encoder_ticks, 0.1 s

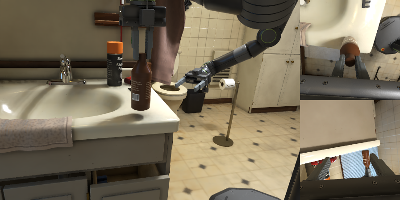R joints 9 -5 48 81 -67 -116, 426 24 842, 20 95 -26, -97 22 7, 90. L joints 6 45 104 49 -106 152, 415 435 1029, -2 -3 -100, -64 -76 4, 23. Torso joints 915. Camera 94 959 1124, 45 -82 -34, -87 -50 6
2149,1989,2591,2968,1286,726,90,2119,2565,3232,2610,841,3781,23,915

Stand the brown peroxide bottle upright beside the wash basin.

2149,1990,2591,2969,1286,726,90,2110,2559,3206,2570,870,3773,0,915
